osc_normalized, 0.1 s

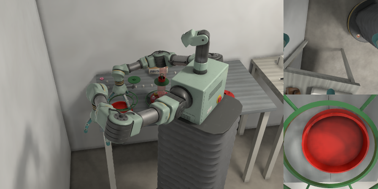R 577 -28 74, 0 -1 -100, -24 97 0, 142, tips 0 -101 135, 84 49 138, -83 47 140. L 303 423 316, 0 0 -100, 0 -100 0, 142, tips 0 82 147, 71 -41 147, -71 -41 147. Base. Camera -492 1156 1352, 48 -63 -61, -81 -59 -2

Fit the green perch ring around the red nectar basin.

[-0.002, 0.006, -0.002, 0.000, 0.000, 0.000, -1.00, 0.000, 0.000, 0.000, 0.000, 0.000, 0.000, 0.000, 0.000, 0.000, 0.000, 0.000, 0.000, 0.000, 0.000, 0.000, -1.00, 0.000, 0.000, 0.000, 0.000, 0.000, 0.000, 0.000, 0.000, 0.000, 0.000, 0.000, 0.000]
